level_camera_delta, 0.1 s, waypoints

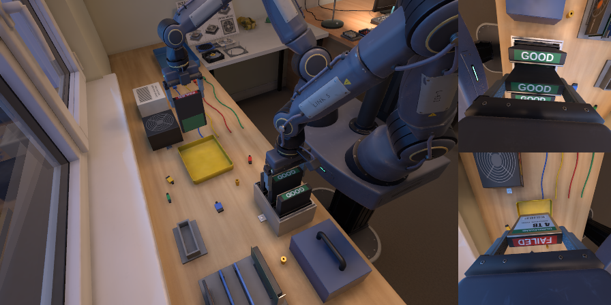R -191 484 767, 0 100 0, 90 0 44, 101. L 114 588 465, 0 100 0, -92 0 -40, 101. Base. Camera 751, -6 71 71, 100 9 0

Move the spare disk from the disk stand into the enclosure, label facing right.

R500498500500500500490 L500524500500500500490 B500500500
